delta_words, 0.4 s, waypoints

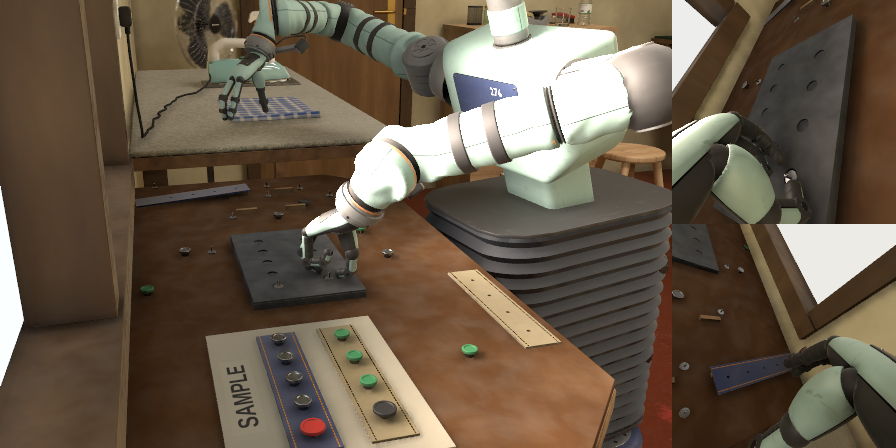R -176 242 1336, 0 100 0, -64 0 -77, 81, tips 13 -10 103, 18 89 104, 3 90 105. L -10 382 845, 0 100 0, 89 0 -46, 10, tips 15 -23 91, 14 -55 92, 6 -36 60. Base. Camera 406, 0 34 94, 100 0 0

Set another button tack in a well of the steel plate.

R right 0t500500500 L up 11 away 1 open 1t500501500i500500500m500500502 B500500500
